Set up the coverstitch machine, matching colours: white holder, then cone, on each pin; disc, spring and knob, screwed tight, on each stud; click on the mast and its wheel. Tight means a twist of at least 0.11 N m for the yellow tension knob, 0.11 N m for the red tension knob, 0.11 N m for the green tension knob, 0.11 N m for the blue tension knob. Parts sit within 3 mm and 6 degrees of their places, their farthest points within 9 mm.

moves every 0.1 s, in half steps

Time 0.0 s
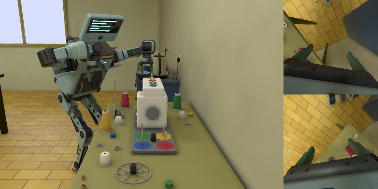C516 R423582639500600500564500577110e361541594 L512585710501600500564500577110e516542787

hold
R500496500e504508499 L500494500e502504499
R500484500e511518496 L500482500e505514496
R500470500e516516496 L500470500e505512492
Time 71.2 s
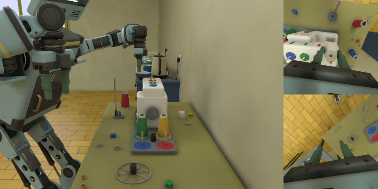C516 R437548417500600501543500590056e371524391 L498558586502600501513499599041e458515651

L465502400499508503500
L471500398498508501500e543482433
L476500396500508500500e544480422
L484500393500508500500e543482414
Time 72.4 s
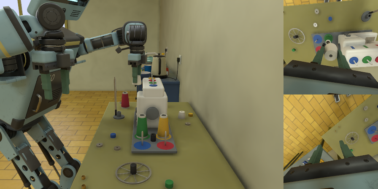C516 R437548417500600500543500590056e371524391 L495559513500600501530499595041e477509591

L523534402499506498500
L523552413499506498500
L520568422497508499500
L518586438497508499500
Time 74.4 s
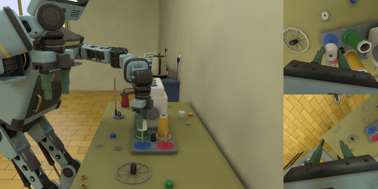C516 R437548417500600501543500590056e371524391 L501604488501600501542499591041e470536558

L500516500
L500516500
L500522500
L500530500
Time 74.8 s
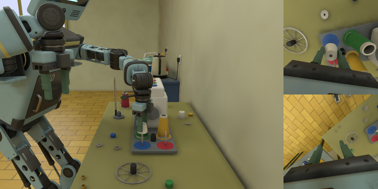C516 R437548417500600501543500590056e371524391 L501607488501600500542499591041e469539557

L500542500
L499550498
L500552500
L500546500
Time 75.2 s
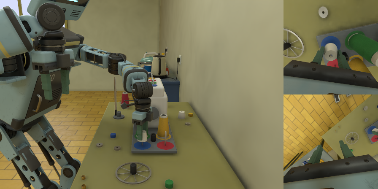C516 R437548417500600501543500590056e371524391 L501618488501600501542499591041e467545555

L500536500
L500524500
L500512500
hold
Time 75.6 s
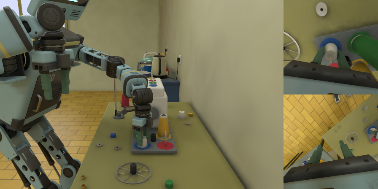C516 R437548417500600501543500590056e371524391 L502624488502600501542499591041e465548553

hold
L500502500498500501513
hold
hold
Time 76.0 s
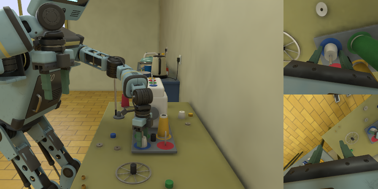C516 R437548417500600501543500590056e371524391 L501624488501600500542499591054e465548554

hold
L500496500
L500478500
L500456500500500500506
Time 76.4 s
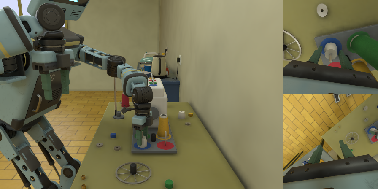C516 R437548417500600501543500590056e371524391 L501621488501600500542500591054e466547554

L502432499
L500414500500498500500
L501400504500494500500
L500396506503490501500
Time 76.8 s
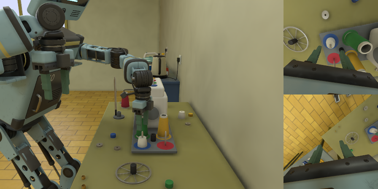C516 R437548417500600501543499590056e371524391 L501604488502600500540500591059e470537558

L505390513503486501500
L506392521500486500500
L508398533500486500500
L510404543501486502500e512440545
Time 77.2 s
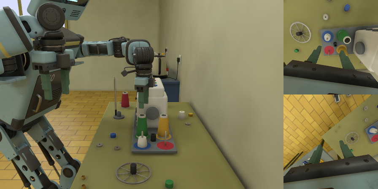C516 R437548417500600501543499590056e371524391 L503578494501600500529499596059e473524565

L513412557500486500500
L516420571500486500500
L518432583501486502500
L521444590501488502500
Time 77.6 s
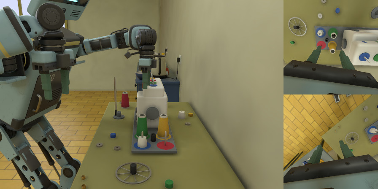C516 R437548417500600501543499590056e371524391 L506562510501600500519500598059e476513579

L523458596500488500500
L522470601500486500500
L524480604503486501500
L524486606503486501500e496492587
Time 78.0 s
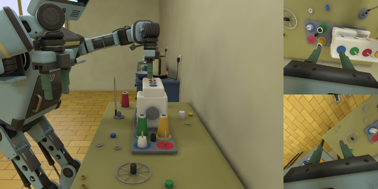C516 R437548417500600501543499590056e371524391 L511556532501600501509499600059e477510599

L522494607500486500500e489494587
L522500605500486500500
L522506607500486500500
L524504606500486500500
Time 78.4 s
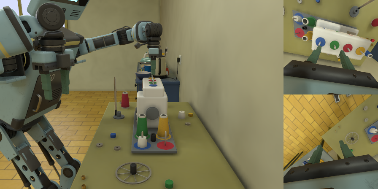C516 R437548417500600501543499590056e371524391 L516556556501600500498500600059e474510618

L524506606501488502500
L524508604501488502500
L524508604502486499500e473508561
L524508606502486499500e472506557
